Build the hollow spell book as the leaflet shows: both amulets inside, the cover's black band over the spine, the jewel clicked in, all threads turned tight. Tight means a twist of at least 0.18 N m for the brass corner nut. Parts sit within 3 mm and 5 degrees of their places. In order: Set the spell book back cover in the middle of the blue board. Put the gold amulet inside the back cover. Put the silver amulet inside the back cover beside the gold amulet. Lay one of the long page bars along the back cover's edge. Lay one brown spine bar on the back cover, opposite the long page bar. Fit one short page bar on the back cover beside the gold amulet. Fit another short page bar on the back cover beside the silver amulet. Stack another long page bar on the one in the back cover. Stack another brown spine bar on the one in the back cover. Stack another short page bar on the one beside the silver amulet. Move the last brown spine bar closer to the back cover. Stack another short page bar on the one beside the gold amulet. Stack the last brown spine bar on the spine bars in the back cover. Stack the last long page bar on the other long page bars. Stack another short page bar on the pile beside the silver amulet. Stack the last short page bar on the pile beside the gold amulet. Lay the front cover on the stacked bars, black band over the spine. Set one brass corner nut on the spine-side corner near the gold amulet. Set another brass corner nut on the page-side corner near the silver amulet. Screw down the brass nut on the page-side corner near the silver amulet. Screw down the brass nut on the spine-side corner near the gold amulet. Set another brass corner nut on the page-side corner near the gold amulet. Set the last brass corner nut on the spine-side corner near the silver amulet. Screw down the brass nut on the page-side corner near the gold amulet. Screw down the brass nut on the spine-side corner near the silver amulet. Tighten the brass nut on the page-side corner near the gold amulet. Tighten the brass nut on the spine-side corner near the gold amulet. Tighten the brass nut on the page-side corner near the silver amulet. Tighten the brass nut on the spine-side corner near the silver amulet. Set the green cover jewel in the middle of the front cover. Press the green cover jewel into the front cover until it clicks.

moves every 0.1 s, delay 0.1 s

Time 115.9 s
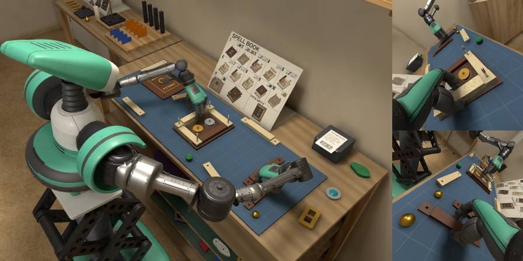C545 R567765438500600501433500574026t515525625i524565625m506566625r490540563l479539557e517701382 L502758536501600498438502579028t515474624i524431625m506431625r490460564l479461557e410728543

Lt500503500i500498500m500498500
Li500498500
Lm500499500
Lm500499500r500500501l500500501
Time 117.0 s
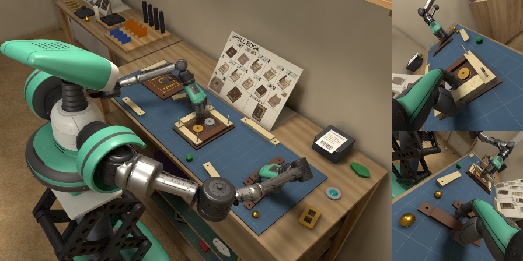C545 R567765438500600500433500574026t515525625i524565625m506566625r490540563l479539557e517701382 L502758537501600498438502579036t514479624i524428625m506428625r490460566l478461559e409728544

R499470500 L500468500
R498459501 L499458501500497500500
R494454509 L498461506500487501500
R488457520 L497473513500476501500
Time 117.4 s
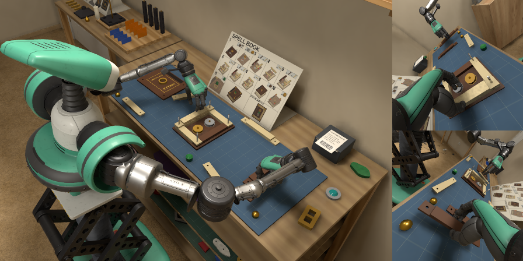C545 R567751438501600501433500574025t515525624i524565625m506566625r490540563l479539557e516697379 L502744537501600499435502576036t514479624i524428625m506428625r490460566l478461559e411724545

R479472534e501490502 L497486517500470500500
R472488545500501500500 L496496518500468500500
R469498549 L496500517500467500500
R469500550500501500500 L497500517500467501500
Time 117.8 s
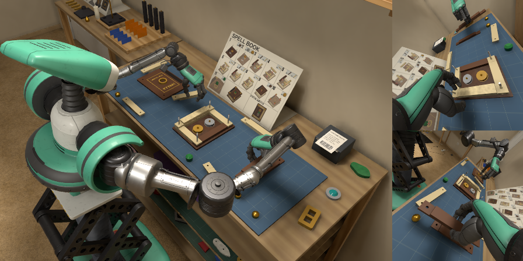C545 R559741451501600500433500574025t515525624i524565625m506566625r490540563l479539557e517693380 L500739543500600499411501546036t514479624i524428625m506428625r490460566l478461559e404724549

R469500550 L497500517500468501500
R469500549501501500500e505499520 L497500517501468500500
R469500549501502500500e505498522 L496500517501468500500
R469499549e505500527 L496500516500468500500
